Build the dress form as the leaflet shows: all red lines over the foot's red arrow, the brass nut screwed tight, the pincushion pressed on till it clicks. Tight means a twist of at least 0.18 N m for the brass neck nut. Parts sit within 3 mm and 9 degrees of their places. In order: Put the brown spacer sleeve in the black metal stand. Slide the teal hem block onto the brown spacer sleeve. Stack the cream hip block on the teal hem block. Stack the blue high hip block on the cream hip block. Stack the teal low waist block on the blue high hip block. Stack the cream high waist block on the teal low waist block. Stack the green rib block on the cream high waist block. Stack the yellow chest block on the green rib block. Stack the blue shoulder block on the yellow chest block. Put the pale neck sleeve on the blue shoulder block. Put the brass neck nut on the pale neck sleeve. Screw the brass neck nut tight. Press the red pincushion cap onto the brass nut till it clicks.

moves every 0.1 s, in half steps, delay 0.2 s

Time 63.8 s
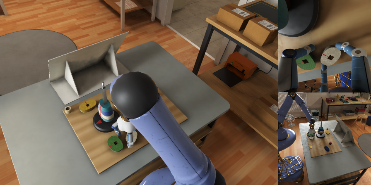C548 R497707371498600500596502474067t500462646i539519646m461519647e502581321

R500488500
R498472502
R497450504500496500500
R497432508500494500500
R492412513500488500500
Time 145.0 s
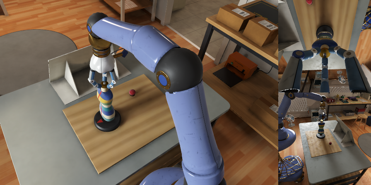C548 R473647393499600500503500400025t500480646i519510646m483511646e524573331

R500500498498622500500i487494494m508494496
R500500500500622500500t500509496
R500500500500622500500
R498500498500620500500
R498498498498620500500
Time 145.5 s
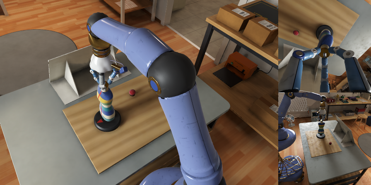C548 R473648393499600501408499460024t500479646i518510647m483510646e520573328

R498498498498622500500
R498500500500622500500i490494495
R498500498500620500500
R498498498500620500500
R498498500500622500500
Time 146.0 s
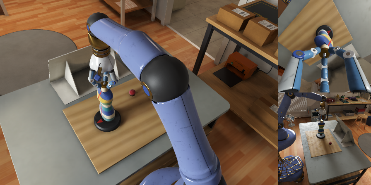C548 R473648393499600500422499563024t500479646i517510646m483509646e516574325

R498500500500622500500e478508487
R498500498500622502500
R498498498500620502500
R498498500500620500500m510493495
R498500500500622500500
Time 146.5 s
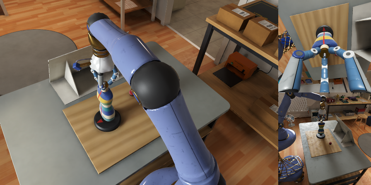C548 R473648393498600500520500598024t500480646i517510646m482510646e511575322

R498498500500622500500
R498498500500620500500e472514486
R498500500500620500500
R498500500500620500500
R498498500500622500500
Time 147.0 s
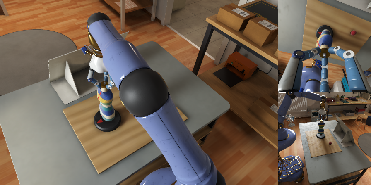C548 R473648393499600500596501529024t500480646i517510646m482510646e506578320

R498498500500622500500t500506498i491495496m507494497
R498500500500620500500t500502499i497498499m502498499
R500500500500614500500t500499500i500500499m499500500
R500500500500574500500t500499500i500501500m498500500
Rt500498500i501501500m498501500
